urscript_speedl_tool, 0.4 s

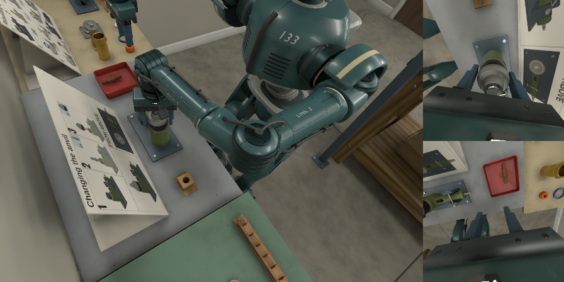R -209 516 701, -1 100 0, -55 0 84, 45. L -91 619 462, 1 100 0, -99 1 -14, 64. Base. Camera 737, 9 83 54, 99 -11 0

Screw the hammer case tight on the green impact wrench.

speedl(in_tool([0.000, 0.000, 0.000, 0.00, 0.00, 0.00]), a=5) # right
rq_move(151) # right
speedl(in_tool([0.000, 0.000, 0.000, 0.00, 0.00, 0.03]), a=5) # left
rq_move(144) # left
set_base([0.000, 0.000, 0.000])
